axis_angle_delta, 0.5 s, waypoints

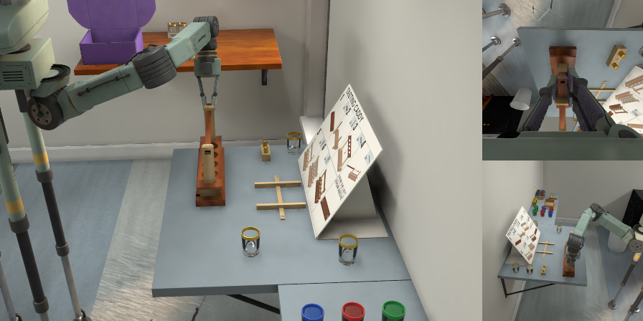R 672 160 173, 0 -35 -94, 100 1 0, 15. Base. Camera 746 -1567 942, 1 87 -49, 100 -3 -2

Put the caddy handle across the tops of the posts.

position: 0.0 -0.8 0.0; rotation: -0.89 0.32 -0.33 0.3; gripper: 0.0
base: 0.0 0.0 0.0
